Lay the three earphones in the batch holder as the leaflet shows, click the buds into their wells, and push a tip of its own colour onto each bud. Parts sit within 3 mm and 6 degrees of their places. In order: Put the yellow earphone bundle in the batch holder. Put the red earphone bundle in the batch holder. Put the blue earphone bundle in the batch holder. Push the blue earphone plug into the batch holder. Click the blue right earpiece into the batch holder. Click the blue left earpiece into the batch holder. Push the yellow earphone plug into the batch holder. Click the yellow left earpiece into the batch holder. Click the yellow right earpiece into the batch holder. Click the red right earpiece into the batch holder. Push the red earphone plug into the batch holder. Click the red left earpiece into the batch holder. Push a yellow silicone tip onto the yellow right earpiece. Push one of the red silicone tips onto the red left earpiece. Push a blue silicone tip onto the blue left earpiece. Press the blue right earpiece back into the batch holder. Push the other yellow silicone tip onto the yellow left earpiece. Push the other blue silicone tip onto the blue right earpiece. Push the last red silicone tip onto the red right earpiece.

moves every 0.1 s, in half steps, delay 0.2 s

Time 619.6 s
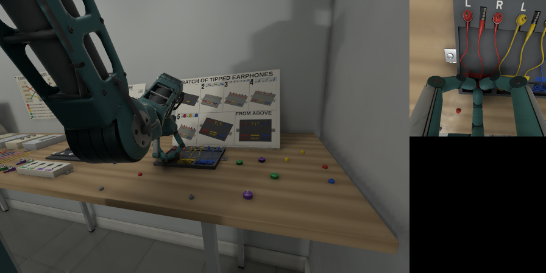C517 R461561390500600500571500430010t500487637i511506636m488507638e465514313

Rm501499499
hold
hold
R499476494500504500500
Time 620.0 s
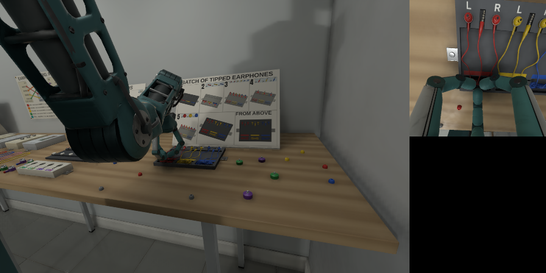C517 R461558390500600500571500430009t500487636i511506636m489507637e465514313

R497456488500508500500
R494454483500508500500
R493468481500508500500
R495482489
hold
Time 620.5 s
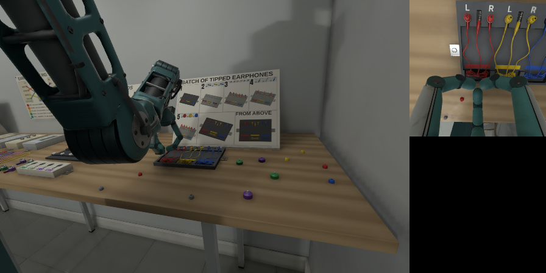C517 R461552388500600500568500427009t500487636i511506636m489507637e464514312

hold
hold
hold
R503528512500518500500
